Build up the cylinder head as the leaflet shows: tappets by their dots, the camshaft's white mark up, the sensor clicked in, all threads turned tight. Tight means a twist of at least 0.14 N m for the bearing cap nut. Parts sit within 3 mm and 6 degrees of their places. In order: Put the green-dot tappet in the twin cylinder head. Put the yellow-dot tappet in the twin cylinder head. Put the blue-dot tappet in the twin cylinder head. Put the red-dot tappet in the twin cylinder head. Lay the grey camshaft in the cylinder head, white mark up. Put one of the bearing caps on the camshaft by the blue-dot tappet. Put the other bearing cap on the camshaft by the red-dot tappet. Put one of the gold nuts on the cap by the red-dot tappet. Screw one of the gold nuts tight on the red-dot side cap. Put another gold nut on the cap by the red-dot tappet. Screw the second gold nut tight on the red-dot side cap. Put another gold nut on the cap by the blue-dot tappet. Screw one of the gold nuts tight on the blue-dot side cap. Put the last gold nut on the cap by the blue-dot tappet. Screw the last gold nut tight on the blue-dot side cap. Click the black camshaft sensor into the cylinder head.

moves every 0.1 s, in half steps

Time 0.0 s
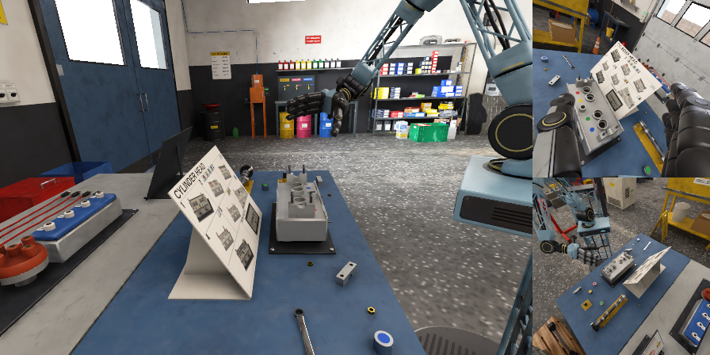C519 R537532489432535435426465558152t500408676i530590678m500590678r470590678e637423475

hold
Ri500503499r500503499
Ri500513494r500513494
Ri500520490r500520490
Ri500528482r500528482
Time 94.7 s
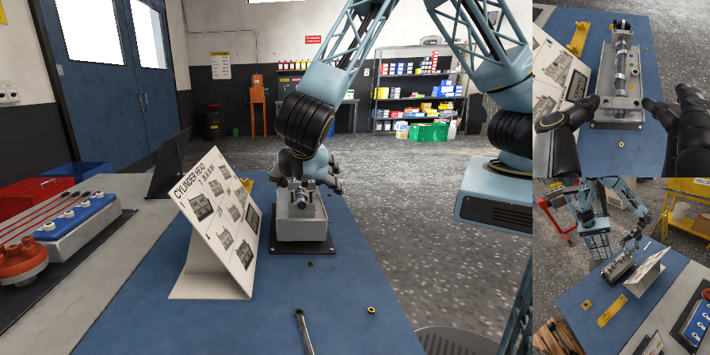C519 R520563424507568573600495495068t500453676i530597676m500544678r470598675e583436422

hold
R501504502
R500512503
R500520503
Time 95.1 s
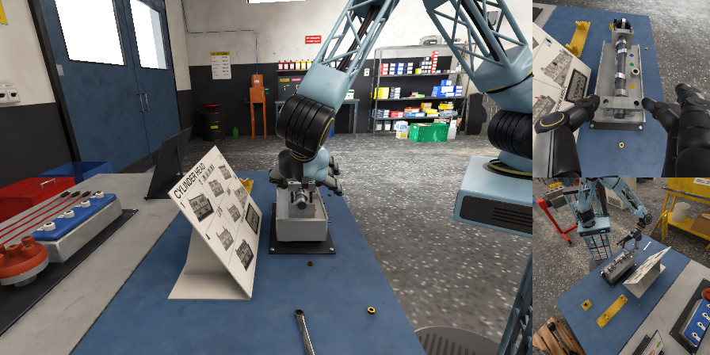C519 R520565424507568573600495495068t500453676i530597676m500544678r470598675e583437422

R498526501
R500528500
R500530500
R500530500
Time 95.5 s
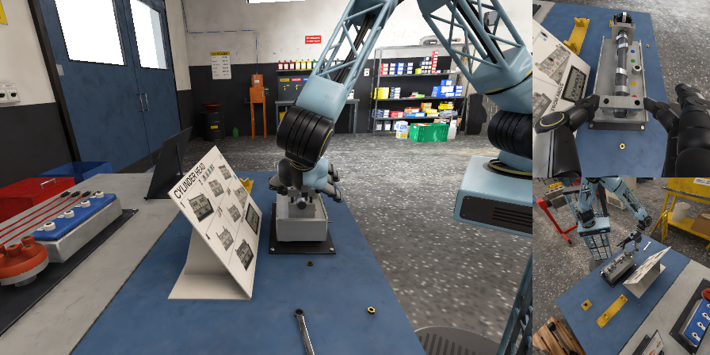C519 R520570424507568573600495495068t500454675i530597676m500545678r470598675e580439422

R500532500
R498524501
R498516501
hold
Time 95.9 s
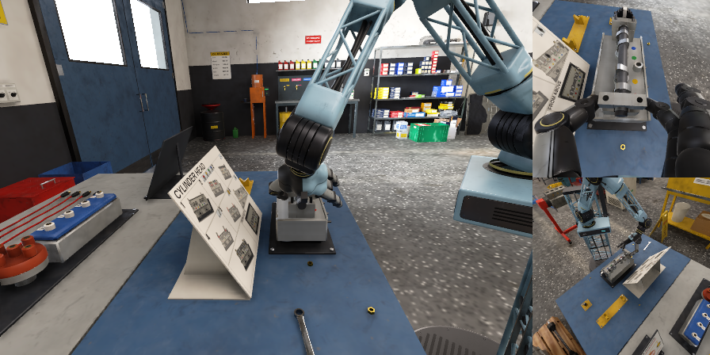C519 R520572424507567573600495495068t500454675i530597676m500545678r470598675e578441421

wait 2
R501508502
hold
R500504500
R500500500
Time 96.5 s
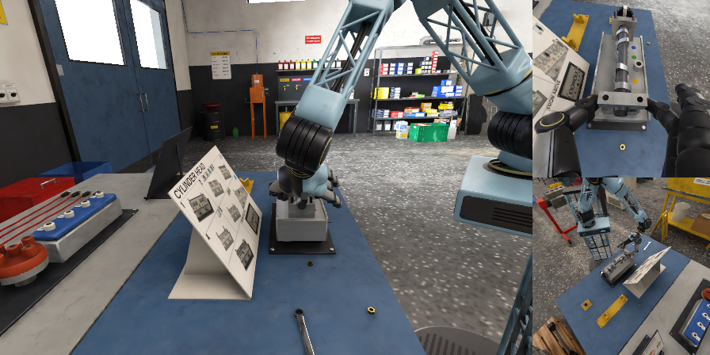C519 R520573424507568573600495495068t500454675i530597676m500545678r470598675e577441421

R500498500
R500496500
R500494500
hold
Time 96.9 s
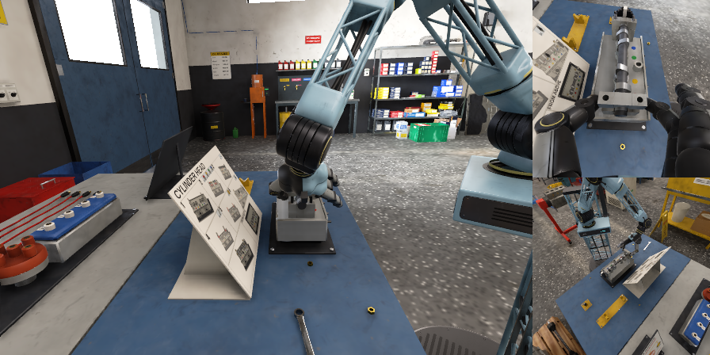C519 R520572424507568573600495495068t500454675i530597676m500545678r470598675e578441421

R502498499
hold
hold
R500498500
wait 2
R500502500
R500506500
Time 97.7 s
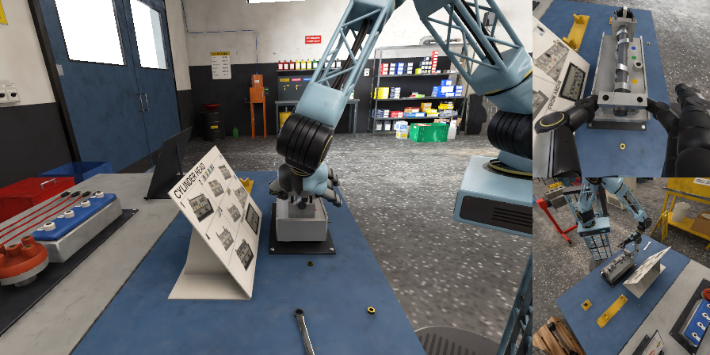C519 R520572424507568573600495495068t500454675i530597676m500545678r470598675e578441421

R500508500
R500510500
hold
R500510500
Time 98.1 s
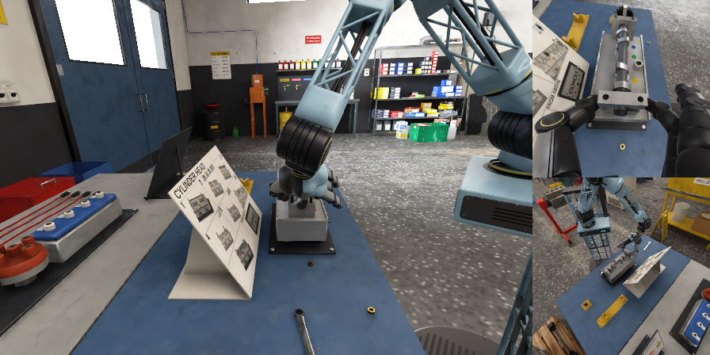C519 R520574424508568573600495495061t500459675i530597676m500543677r470598675e577441421

Rt500509499i500500499r500499500
Rm500477496
Rr500498500
Ri500498501r500497501
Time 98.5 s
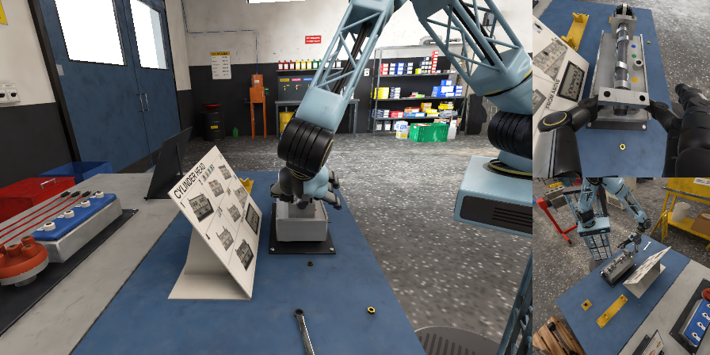C519 R520574424507568573600496495060t500460675i530596676m500543678r470595676e577442421

hold
R497504500
R497508500500498500500
R496512498
R496516498499496498500t500514498m500477495
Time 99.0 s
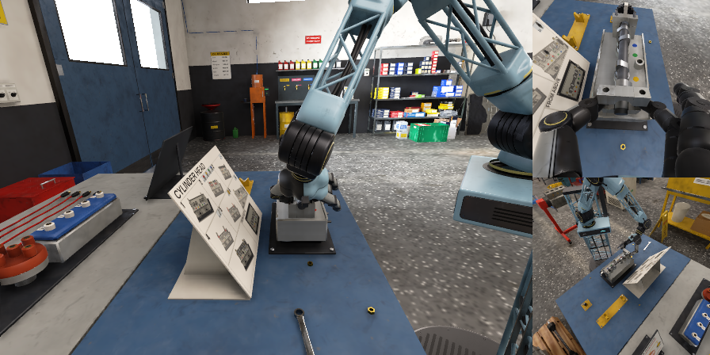C519 R520575423506567574600496496054t500461675i530595676m500539677r470594676e577442421

R493520498499496498500t500513498
R493520498500496500500
R494520499500496500500
R496520498499496498500
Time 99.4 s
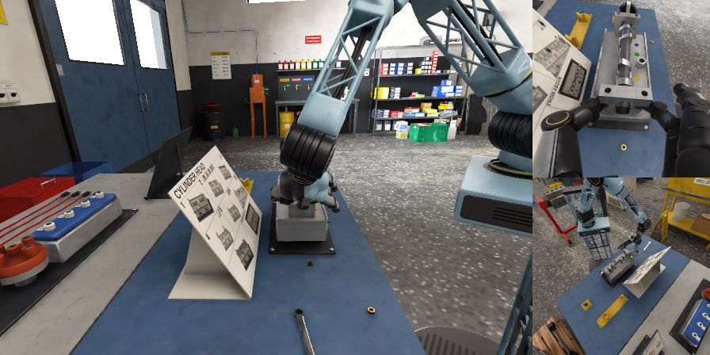C519 R520576423504567574600497497054t500464675i530595676m500541678r470594676e576443420

hold
hold
R497514500t500505499m500487498
R498508501499498498500t500499500m500499500
R498504501500500500500m500501500
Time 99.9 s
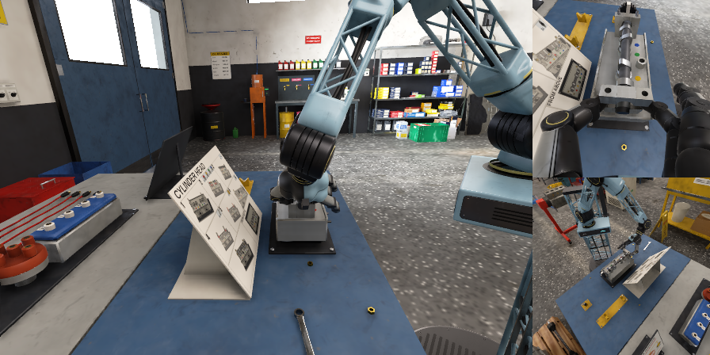C519 R519576423504567574600497497055t500464675i530595676m500542678r470594676e576443420

R501500502
R501498502t500498500
Rt500498500m500501500
Rt500494500i500502499m500504500r500502499
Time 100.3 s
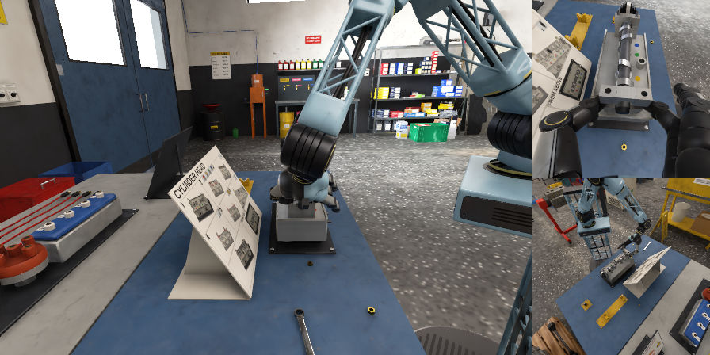C519 R519576423504567574600497497058t500462675i530595676m500544678r470594676e576442420

Rt500486501i500516492m500509500r500515492
Rt500480501i500522487m500511500r500517491
Rt500481501i500521487m500511501r500517490
Rt500489500i500514489m500508500r500516489
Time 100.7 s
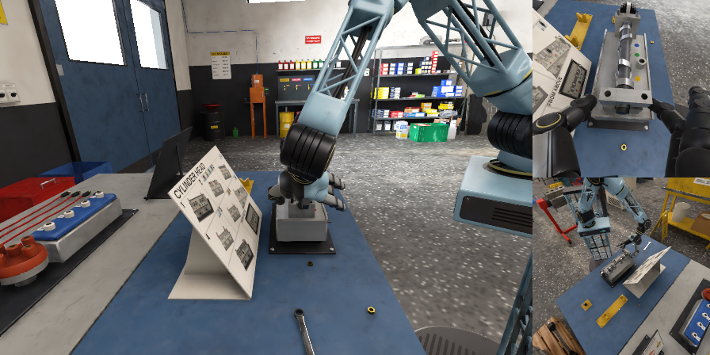C519 R519576423504567574600496497088t500444676i530616664m500555678r470612667e576442420

Rt500495500i500510492m500504500r500514490
Rt500499500m500501500r500510492
Ri500504497m500499500
Rr500502498
hold
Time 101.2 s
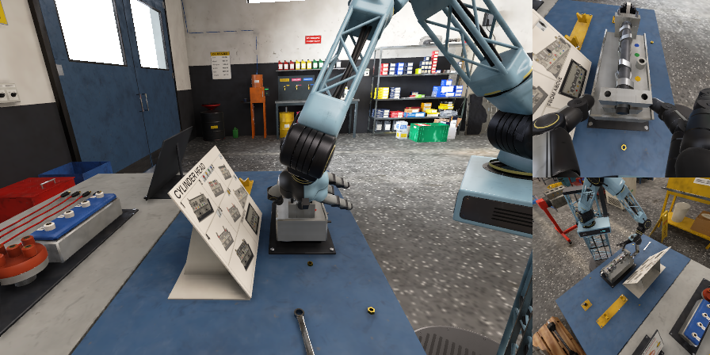C519 R519576423504567574600496497092t500441676i530623658m500557678r470624658e576442420

Rr500501499
R503496500i500502498
R504490502499502498500
R506480501497504500500
R504474502497504500500
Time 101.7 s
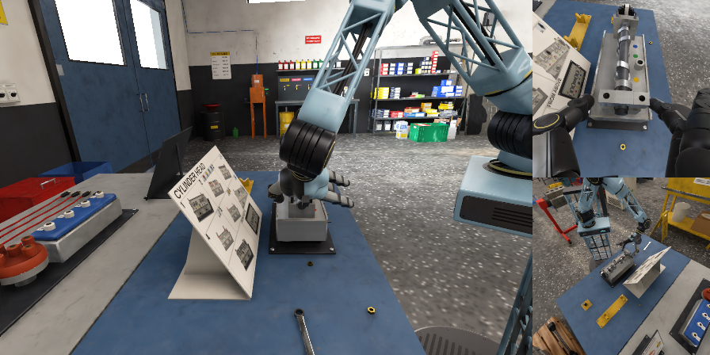C519 R520574424506567574600496496092t500441676i530623659m500557678r470624657e578441421

R506472501i500503497
R503474500
R500482500
R500490500
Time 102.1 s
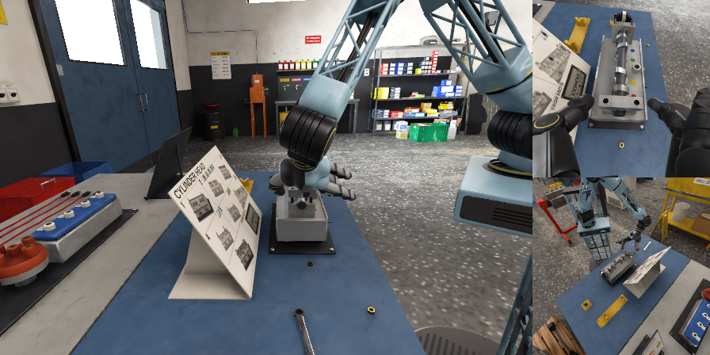C519 R521569424506568573600496495092t500441676i530622659m500557678r470624657e581438421

R500496500
hold
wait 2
Rt500503500i500502498m500497500
Rt500504500m500495500
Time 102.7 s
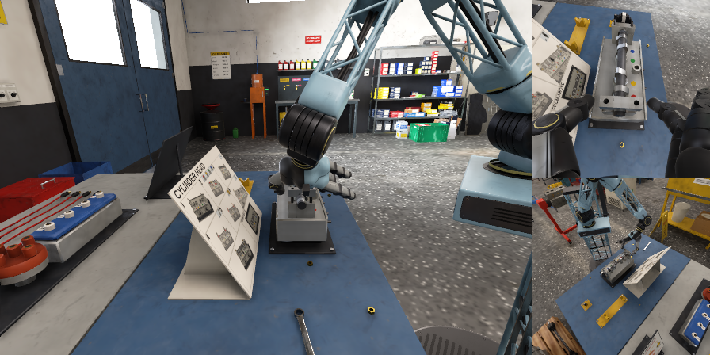C519 R521568424506568573600496495092t500442676i530622659m500557678r470624657e581438421

Rm500495500
Rt500505500m500495500
Rt500505500m500495500
Rt500505500m500495500
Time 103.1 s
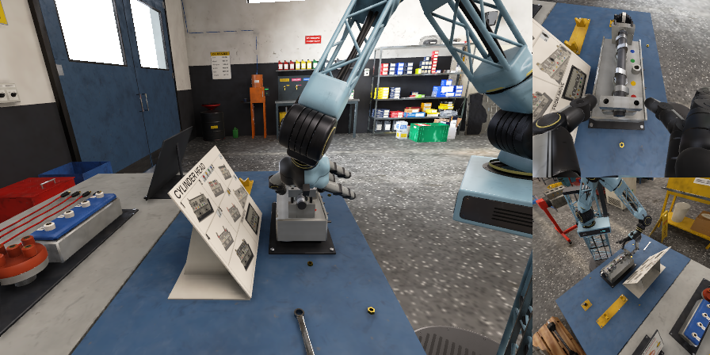C519 R521568424506568573600496495081t500446676i530621660m500551678r470624657e581438421

Rt500505500m500495500
Rt500505500m500495500
Rt500505500m500495500
Rt500505500m500495500
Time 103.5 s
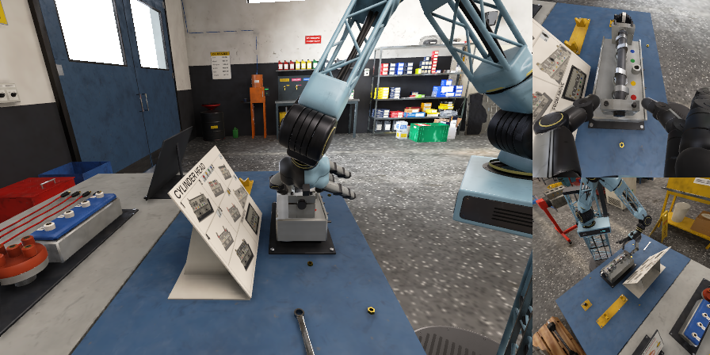C519 R521568424506568573600496495070t500452676i530621660m500545678r470624657e581438421

Rt500505500m500495500
Rt500505500m500495500
Rt500505500m500495500
Rt500505500m500495500
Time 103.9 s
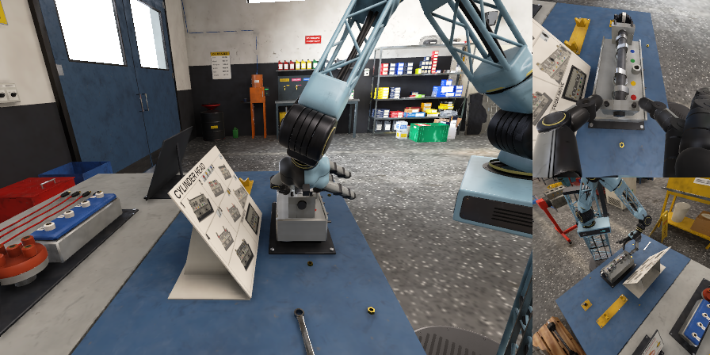C519 R521568424506568573600496495060t500457676i530621660m500540678r470624657e581438421

Rt500505500m500495500
Rt500505500m500495500
Rt500505500m500495500
Rt500499500m500495500
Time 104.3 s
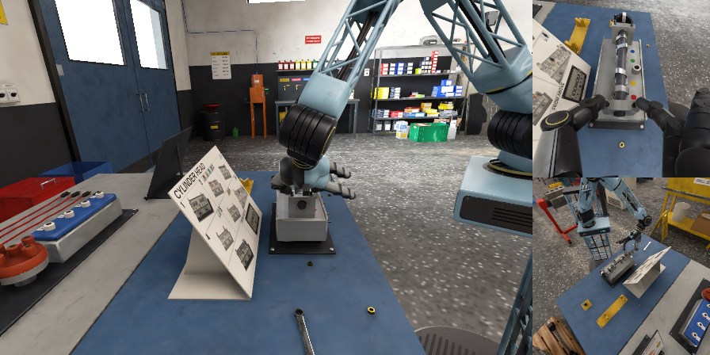C519 R521568423506568573600496495050t500460676i530621660m500534679r470624657e581438421

Rt500503500m500495499r500499501
Rt500505499i500501499m500493498r500496504
Rt500507499i500499501m500492498r500494505
Rr500493506
Ri500499501r500496503
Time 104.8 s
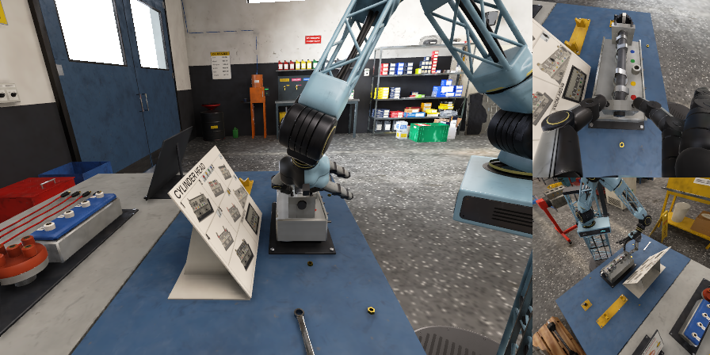C519 R521568423506568573600496495044t500463676i530620661m500530677r470618662e581438421

R501500502t500505499m500494499r500496503
R501502502t500505499i500499501m500494499
R501504502
R501506502t500505499m500495499r500498502
R501508502
